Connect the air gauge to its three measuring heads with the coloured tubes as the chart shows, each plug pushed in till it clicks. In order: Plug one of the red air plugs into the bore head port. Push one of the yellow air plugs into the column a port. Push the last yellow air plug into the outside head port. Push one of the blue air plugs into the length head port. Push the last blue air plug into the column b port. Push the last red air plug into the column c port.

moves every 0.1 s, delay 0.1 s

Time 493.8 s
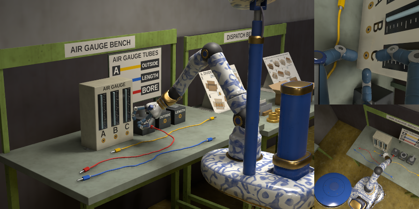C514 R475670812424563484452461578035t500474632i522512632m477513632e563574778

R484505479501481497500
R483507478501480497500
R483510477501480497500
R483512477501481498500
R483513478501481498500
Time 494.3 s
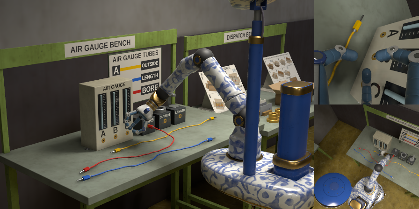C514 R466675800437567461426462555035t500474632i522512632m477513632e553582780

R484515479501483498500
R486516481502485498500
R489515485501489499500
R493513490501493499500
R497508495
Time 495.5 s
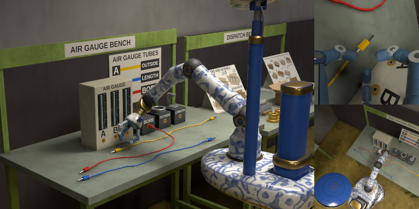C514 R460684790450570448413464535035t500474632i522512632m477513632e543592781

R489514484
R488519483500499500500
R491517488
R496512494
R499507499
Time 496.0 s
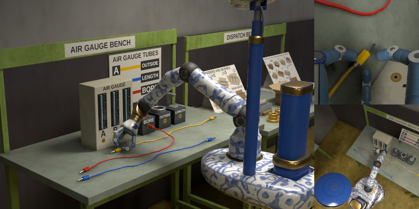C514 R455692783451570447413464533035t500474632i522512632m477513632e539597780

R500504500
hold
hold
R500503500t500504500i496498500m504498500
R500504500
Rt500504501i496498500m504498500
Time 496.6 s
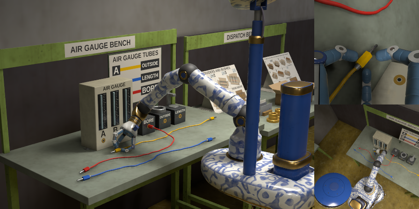C514 R455693783452570447413465534032t500477632i521512632m479512632e539598780

R498505501t500503501i496498500m504497500
Rt500503500i496498500m504497500
Rt500504500i496498500m504497500
Rt500504500i496498500m504498500
Rt500504500i496498500m504498500
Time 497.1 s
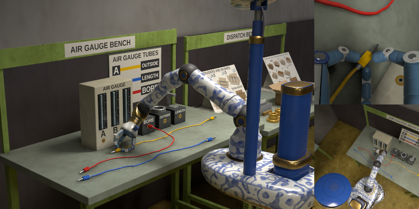C514 R455693783452570447412465534020t500480632i515509632m485509633e538598780

Rt500504500i496498500m504498500
Rt500499500i496498500m500500499
Rt500499500i496497500m499500499
Ri496497500
Ri496497500
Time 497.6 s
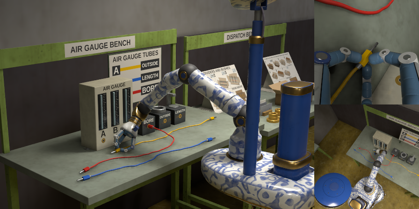C514 R455693783452570447413465534015t500481632i510506633m486509633e538598780

Ri496498500
Rt500501500i499500499m501499500
Rt500504499i496498497m504498498
R499502500t500504498i495498496m505497497
R499498500
R499491500500501501500t500504498i495497497m505496496
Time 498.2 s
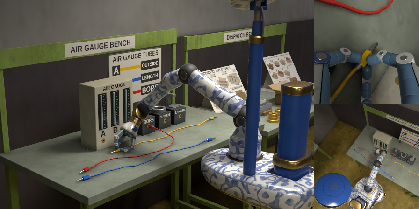C514 R455693783451570448413465534012t500482632i506504631m486509633e539598780

R498478498500503501500t500505498m506496496
R497469496499507501500i498498499
R494471494499512502500e514473490
R493478493499517502500t500505497i499499500
R493483493499519502500
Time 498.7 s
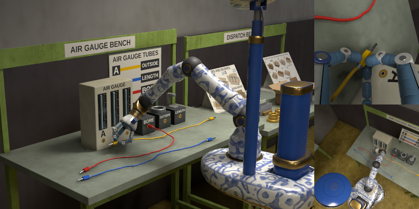C514 R452681781441568456421463548011t500482633i505503631m486509633e544587775

R492487492499520502500
R492490492499520502500
R492492492499520502500m506495495
R492494492499520502500
R492496491499520502500t500505496m506494494
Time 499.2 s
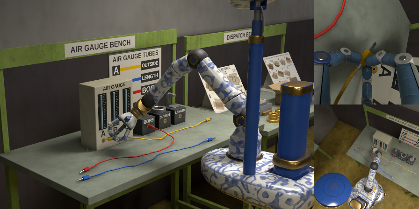C514 R447675778427565479445462574011t500482633i506503631m486509633e548578768

R491498491500520502500t500506496i497499499m507493494
R491499490500520501500i497498499m508493493
R491500491500520501500t500507496
R490500491500520502500
R489499491500520503500
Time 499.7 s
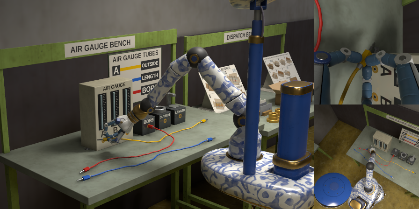C514 R443676774423564506475462589011t500483633i506503631m486509633e544575753

R489498491500521503500
R488498491501521502500
R488498491502521502500
R490498492502521502500
R495499495502521502500
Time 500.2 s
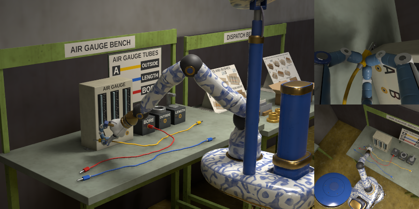C514 R438676770429562533509461592011t500483633i506503631m486509633e537581723

R511506506502520502500
R526512518502520502500t500507495i497499499m508492492
R528515525501518501500
R521515523501514501500
R509511518501508500500t500506496i499500500m506493494
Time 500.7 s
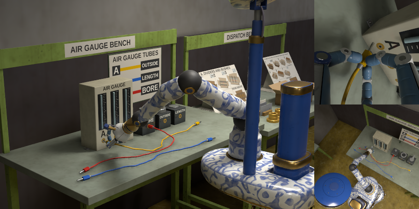C514 R448682779442560555538461584011t500483632i506503632m486509633e534593704

R499506512t500505496
R496502506501501500500
hold
hold
hold
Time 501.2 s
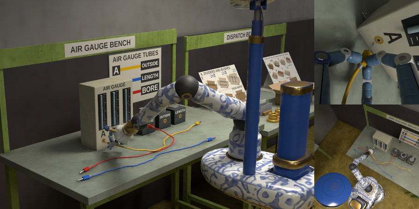C514 R448683782443560557541460582011t500483632i506503632m486509633e532596704

hold
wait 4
R499500501501501501500
R499500502502503502500
R499500503503504503500
R498499503503505503500
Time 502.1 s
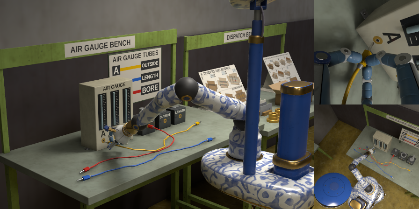C514 R448683783444557560543459580011t500483632i506503632m486509633e532600700

R497499504502504503500
R497500503
hold
R499499501
hold
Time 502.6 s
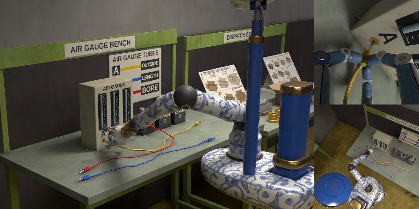C514 R446683784445554563548459577011t500482632i506503632m486509633e531605698

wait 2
R500499501
R499499501
R498500502
R498500502
R497500503
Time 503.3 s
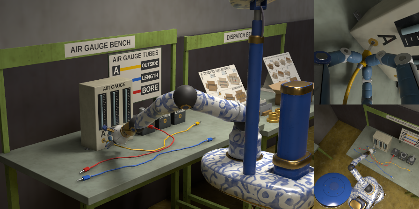C514 R446683785445554563548459577011t500482632i506503632m486509633e530605699

R497500504501500501500
R496500504502500502500
R496499504503500503500
R496499503503500504500
R497499502502500503500
